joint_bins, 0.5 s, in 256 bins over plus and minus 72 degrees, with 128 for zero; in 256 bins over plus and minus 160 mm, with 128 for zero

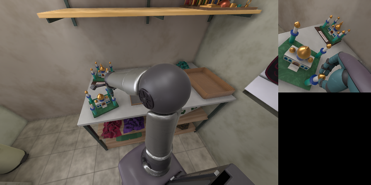R joints -7 8 2 109 -14 27 21, 532 68 970, 0 0 -100, 100 -3 0, 11, tips 15 32 124, 24 57 125, 6 60 125, -10 43 56, -22 42 51. Torso joints 577. Base. Camera 13 116 1466, 62 -34 -71, -47 -88 0

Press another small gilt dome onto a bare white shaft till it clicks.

127 130 127 130 126 125 130 0 128 128 127 128 128 128 128 128 128 128 128 128 128 128 128 128 128 128 128
